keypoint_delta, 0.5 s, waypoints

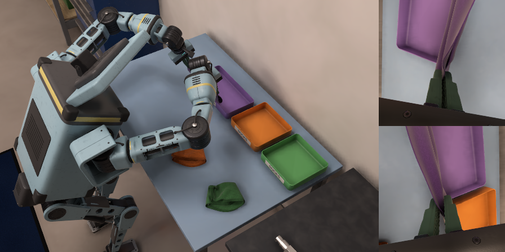R 76 1194 1219, 33 92 20, 80 -38 47, 10. L -39 1197 1415, 32 93 19, -80 37 -48, 3. Base. Camera 2167, -2 76 65, 100 3 0

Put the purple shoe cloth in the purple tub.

R499500501504497501497501497 L499500501504498503497502499 B500486496
